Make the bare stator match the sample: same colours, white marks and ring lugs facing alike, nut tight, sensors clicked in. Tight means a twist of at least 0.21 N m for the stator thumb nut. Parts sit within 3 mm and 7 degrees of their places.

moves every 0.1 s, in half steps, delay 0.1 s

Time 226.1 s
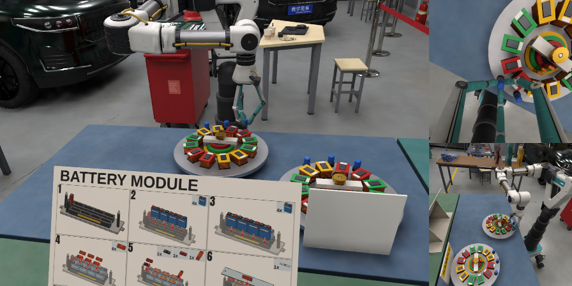C529 R521621506500600501401500517011t500488698i511507699m491506699e433542497

R500516506
R501522504
R501524501
R501522501
R501520501
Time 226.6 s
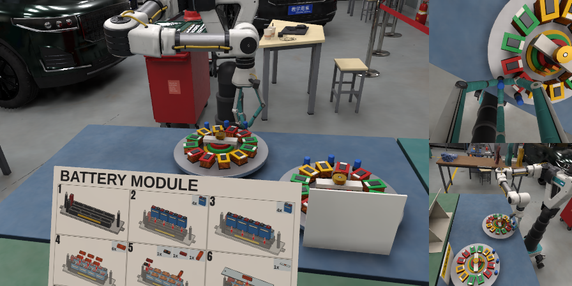C529 R521625507500600500401500517011t500488698i511506699m491506699e433544498

R501518501
hold
hold
R500506503m525485488
R500498503
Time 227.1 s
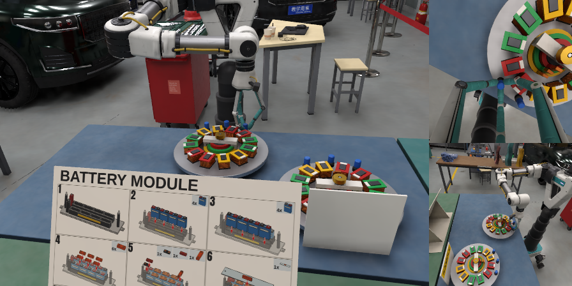C529 R521626507501600500401501517010t500488698i511506699m491505699e433545498

R500490503
R501484504
R501484504
hold
hold
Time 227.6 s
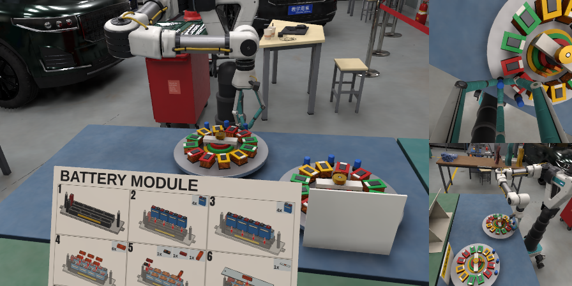C529 R521625507500600500401500517011t500487698i511506699m491505699e433544498

R503490503t500514494i480489491m519490491
R503494503t500505498i493496497m507496497
Rt500499500i501500500m499500500
Rt500499500i501501500m499500500
Rt500498500i501501500m499501500
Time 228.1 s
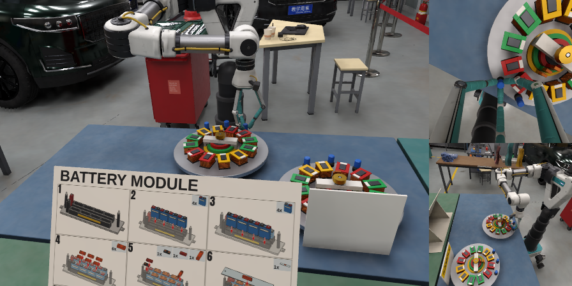C529 R521624507500600500401500517015t500486699i514507700m490506700e433544497

Rt500498500i501501500m498501500
Rt500496500i502501499m497502499
Rt500499500
Rt500499500i502501500m496503500
Rt500499501
R500500503m497502501
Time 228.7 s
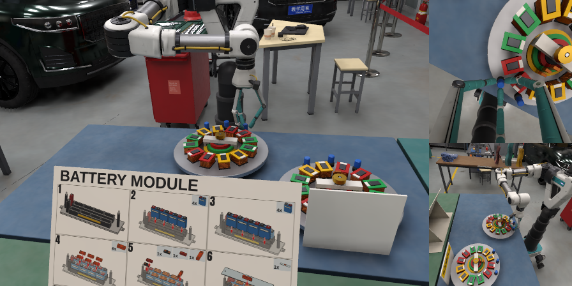C529 R521624507500600500401500517022t500483699i516509699m485509699e433544498

Ri500501500
hold
R501500501
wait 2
R503480503
R499458501t500497500i503501500m498501500
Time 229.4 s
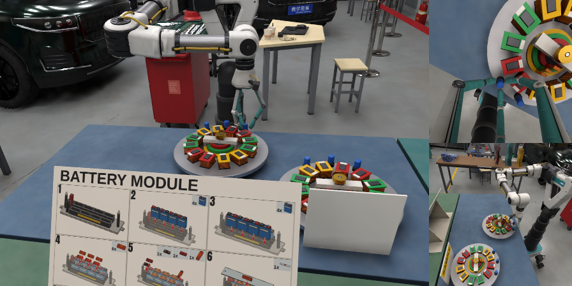C529 R520625507500600500401500517025t500481700i516510699m483510700e432544498

R489430494499502501500t500492500i507504500m493504500
R470416484499508501500t500487500i512507500m489506500
R437416464500516500500t500486500i512507500m488507500
R404428448500526500500
R381442435500530500500i504502500e378460552
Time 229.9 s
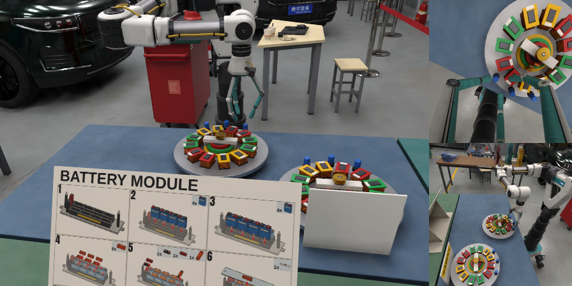C529 R514610503500600499403500523055t500466700i529517700m471517700e423536500

R371452431500534500500e379464562
R369456429501534501500
R369458429501534501500
R371458428499534501500
R372460429499534501500
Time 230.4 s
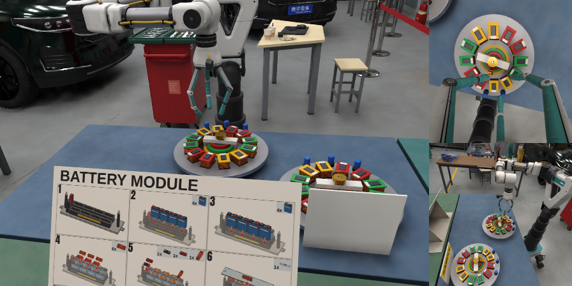C529 R486601488501600500411500545059t500464700i531518700m469518700e399529514

R379462434499532501500
R392466441500530503500
R417470452499522501500
R441478468499516501500
R469486483
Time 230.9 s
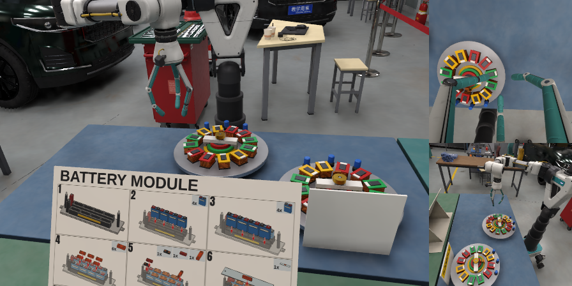C529 R463594475500600500422501563059t500464700i531518700m469518700e388527524

R487494493
hold
R501498501
hold
hold
